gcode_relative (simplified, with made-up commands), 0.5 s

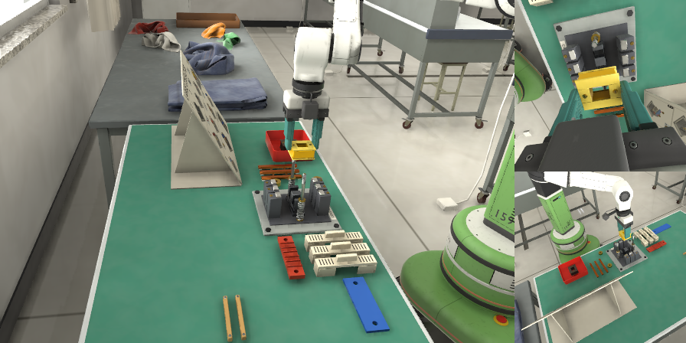R 830 -115 189, 0 0 -100, 93 -36 0, 54. Base. Camera 1410 636 639, -46 -74 -49, -86 50 4

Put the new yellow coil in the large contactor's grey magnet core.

G91 G1 X2.8 Y-0.4 Z-71.9 A0.0 B0.0 C0.0 S43.6
M100 (base) -0.2 0.1 0.0
